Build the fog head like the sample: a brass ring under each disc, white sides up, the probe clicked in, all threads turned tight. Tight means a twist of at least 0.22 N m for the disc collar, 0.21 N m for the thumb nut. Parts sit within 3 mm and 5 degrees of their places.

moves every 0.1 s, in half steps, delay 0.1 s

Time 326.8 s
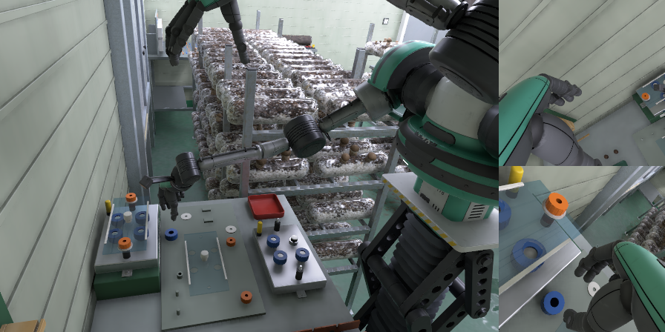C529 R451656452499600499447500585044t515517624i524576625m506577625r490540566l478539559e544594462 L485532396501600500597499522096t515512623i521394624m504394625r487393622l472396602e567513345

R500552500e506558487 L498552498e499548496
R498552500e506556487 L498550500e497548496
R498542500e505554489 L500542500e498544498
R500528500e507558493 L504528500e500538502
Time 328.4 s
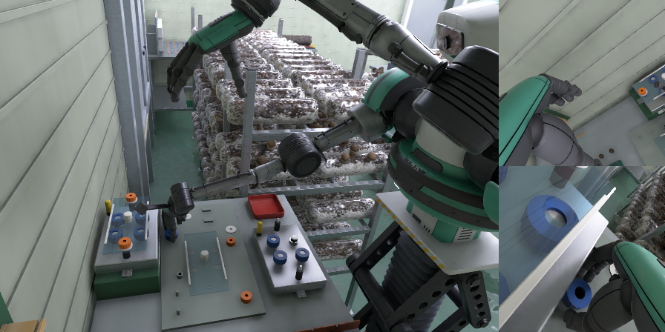C529 R451674452500600500461500592044t515517624i524576625m506577625r490540566l478539559e539599451 L485544396501600500597499522096t515512623i521394624m504394625r487393622l472396602e566526344

hold
Rt500502500i500498500m500497500
Rt500505500i500496500m500495500
Ri500495500
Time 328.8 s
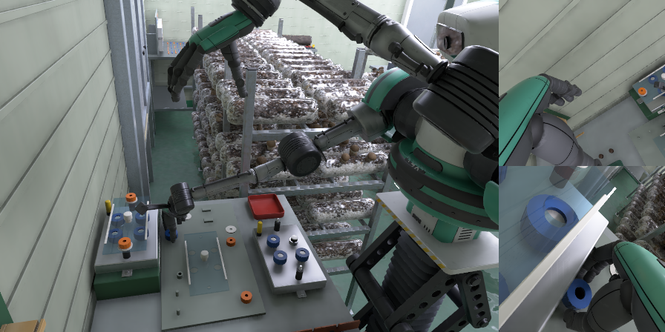C529 R451674452500600500461500592038t515520624i524573625m506573625r490540566l478539559e539599451 L485544396501600500597499522096t515512623i521394624m504394625r487393622l472396602e566526344

Rt500504500i500496500m500495500
Rt500503500i500496500m500495500
Rt500503500i500496500m500495500
Rt500499500i500496500m500501500
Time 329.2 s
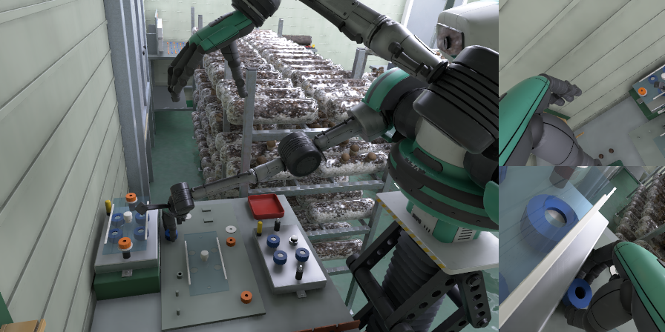C529 R451674452500600500461500592033t515521624i524569625m506569626r490540566l478539559e539599451 L485544396501600500597499522096t515512623i521394624m504394625r487393622l472396602e566526344

Rt500501500i499500500m500499500
Rt500507499i499499500m500497499r500500499l501500499
Rt501512498i499497499m500494498r500500497l501500497
R500498500t501510498m500496498
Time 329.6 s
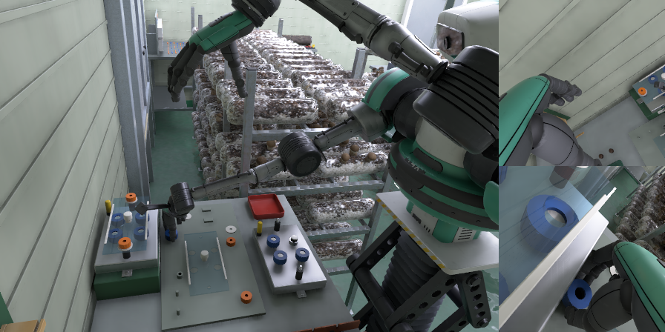C529 R451674452500600500461500592032t515523624i523569625m506569625r490540564l479539558e539599451 L485544396501600500597499522096t515512623i521394624m504394625r487393622l472396602e566526344

R500490500t501510498i500496499m500495498r500500497
R500482500r500500497l501501497
R502482502t500509498i500495499m500494499r500500497
R502484500t500510498r500500497
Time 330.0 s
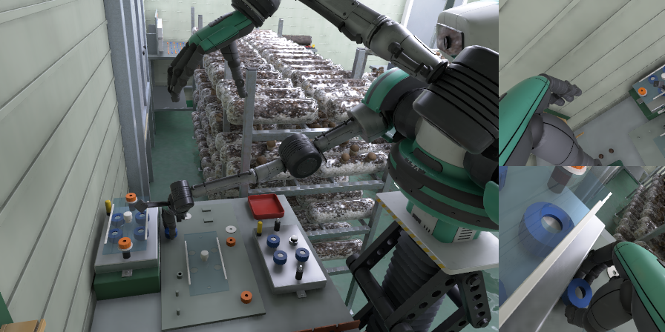C529 R451671452499600500461500592031t515523624i524569625m507569625r491540561l480540554e541602453 L485544396501600500597499522096t515512623i521394624m504394625r487393622l472396602e566526344

Rr500500497l500500498
Rl500500498
Rr500501498 L500500500
Rt500511498m499494498r499501498l500501499
R500498500i499495499
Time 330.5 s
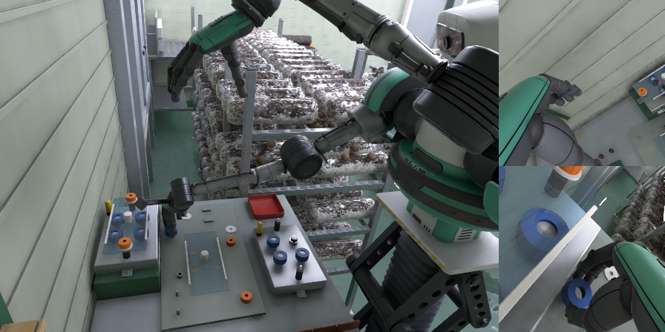C529 R451670452500600500461500592031t515523624i524569625m506569626r490541557l479540552e541603453 L485544396501600500597499522096t515512623i521394624m504394625r487393622l472396602e566526344

R500488500t501512498m500493498r499501499l500501499e500486498 L502488500e502490500
R500470500i499494499l500501499e501466494 L502472500e502472502
R500452500r500501499e501448494 L502454500e504456502
R504448500t501512497r500502499e500444496 L502448500e503450504
R504450500t501513497e500446496 L502448500e503450504
